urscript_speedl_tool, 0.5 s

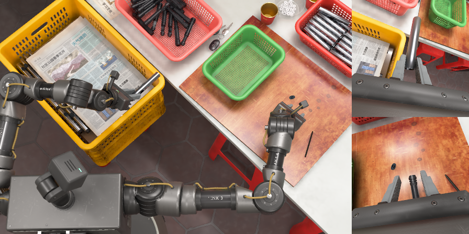R 384 1790 665, 44 76 48, 73 0 -68, 45. L -222 1695 708, 55 73 39, 71 -17 -68, 22. Camera 1867, -4 94 34, 100 4 0

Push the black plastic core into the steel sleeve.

speedl(in_tool([-0.015, 0.000, 0.037, 0.00, 0.00, 0.00]), a=5) # right
rq_move(152) # right
speedl(in_tool([0.000, 0.000, 0.000, 0.00, 0.00, 0.00]), a=5) # left
rq_move(255) # left
